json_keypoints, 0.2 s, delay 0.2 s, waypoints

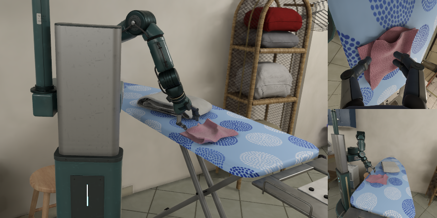R 95 -373 952, 30 -45 -84, 47 -69 54, 45, tips 0 -30 122, 10 29 123, -10 28 123. Camera -1167 -163 1385, 95 -8 -29, -6 -100 6
{"arm": {"points": [58.2, -319.1, 1053.3, 79.4, -350.5, 934.9, 110.1, -395.3, 969.9], "thumb": [0.0, -30.1, 121.9], "index": [9.7, 29.2, 123.2], "middle": [-9.7, 28.5, 123.1]}}

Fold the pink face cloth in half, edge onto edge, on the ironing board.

{"arm": {"points": [86.2, -324.3, 1068.9, 95.4, -346.0, 946.6, 109.0, -404.4, 976.3], "thumb": [0.0, -31.3, 121.8], "index": [9.7, 30.6, 123.1], "middle": [-9.7, 29.8, 123.0]}}
